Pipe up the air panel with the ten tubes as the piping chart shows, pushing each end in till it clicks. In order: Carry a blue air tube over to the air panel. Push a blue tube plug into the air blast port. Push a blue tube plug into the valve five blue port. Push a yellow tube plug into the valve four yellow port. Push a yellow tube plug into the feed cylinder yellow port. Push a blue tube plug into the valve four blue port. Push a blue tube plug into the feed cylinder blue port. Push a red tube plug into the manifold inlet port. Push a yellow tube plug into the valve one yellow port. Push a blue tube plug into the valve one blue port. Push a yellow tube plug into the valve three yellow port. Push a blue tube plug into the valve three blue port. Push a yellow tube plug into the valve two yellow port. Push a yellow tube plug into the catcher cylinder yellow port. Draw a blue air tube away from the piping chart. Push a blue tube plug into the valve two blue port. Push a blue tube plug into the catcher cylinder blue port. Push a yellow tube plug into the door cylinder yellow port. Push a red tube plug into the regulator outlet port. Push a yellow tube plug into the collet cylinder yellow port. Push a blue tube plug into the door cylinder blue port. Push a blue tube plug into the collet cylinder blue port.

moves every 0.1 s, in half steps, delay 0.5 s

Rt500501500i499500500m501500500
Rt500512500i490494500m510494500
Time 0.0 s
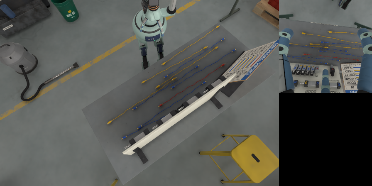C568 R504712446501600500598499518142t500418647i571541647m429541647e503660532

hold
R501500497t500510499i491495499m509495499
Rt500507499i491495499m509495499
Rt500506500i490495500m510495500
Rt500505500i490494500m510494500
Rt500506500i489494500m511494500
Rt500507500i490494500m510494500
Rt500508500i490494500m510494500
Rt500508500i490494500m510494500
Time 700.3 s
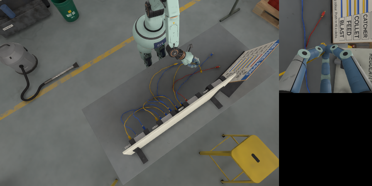C568 R581776412576564493525461411000t500492648i506504648m495504649e524660456

R498516524500470500500
R497520522500472500500i486491491
R497524520500472500500
R493528517500472500500
R488538515502472499500
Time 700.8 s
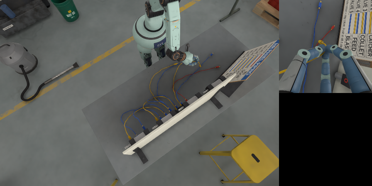C568 R581779419575565514548462421000t500492648i506504648m495504649e525663452

R484548510503472497500
R478560499504478494500
R475568490504486494500
R479562488504494494500
R484548491504498494500
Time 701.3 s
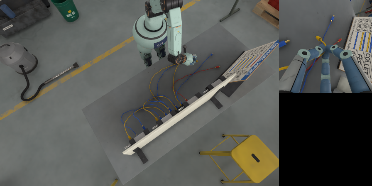C568 R580785426569565533567462436000t500492648i506504648m495503649e528669446

R490526495
hold
hold
hold
hold
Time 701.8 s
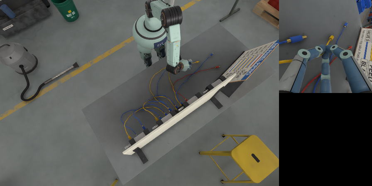C568 R575801425565560547575460447000t500492648i506504648m495503649e528685433

Rm515491490
Rt500506495i493495494m508495493
Rt500494498i505502498m495502497
Rt500486498i513506498m487507498
Rt500485500i515508500m485508499
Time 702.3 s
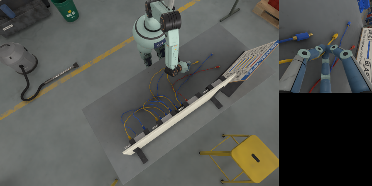C568 R574804425565559547575460447000t500492648i506504648m495503649e527689431

Rt500489500
Rt500496500i505503501m494503501
Rm499501500
Rt500501500
R500496500
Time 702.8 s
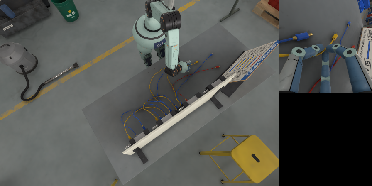C568 R574804425565559547575460447014t500483646i512507646m488507646e527689431

R502492499
R508482506499504498500
R517478513499508498500
R529482522500516500500
R538494529500520500500
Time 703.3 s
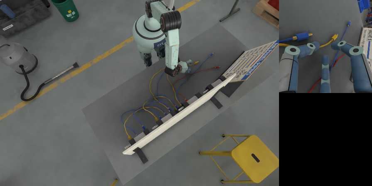C568 R574804425565559547575460447030t500477646i520511647m480511646e527689431

R533506529500518500500
R524512521500516500500
R512510511
hold
hold
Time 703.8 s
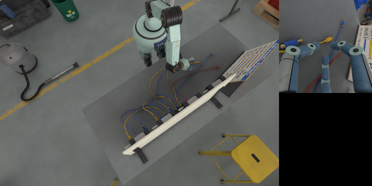C568 R579800428569559541570459441030t500477646i520511647m480511646e529684434

hold
R511502502500504500500
R521504505500510500500
R522506507500516500500
R519506506500520500500
R517508507500522500500
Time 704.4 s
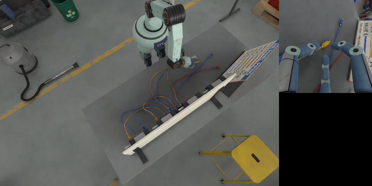C568 R583802432573559535564459435030t500477646i520511647m480511646e532683436

R515510507500522500500
R515516505500518500500
R516522503500514500500
R511524502500508500500
R505522502t500506500i495497500m504497500
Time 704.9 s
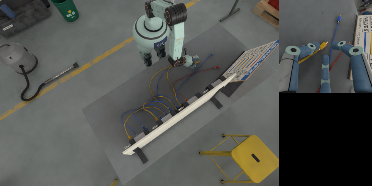C568 R588803433576559527557459428030t500477646i520511647m480511646e535683437

R503518501t500510501i489494500m508494501
R504518499m507493501
R504514499t500496501i497498498m498497500
R504514499t500496500i497498496m500494497
Rt500499499i495497495m504491495
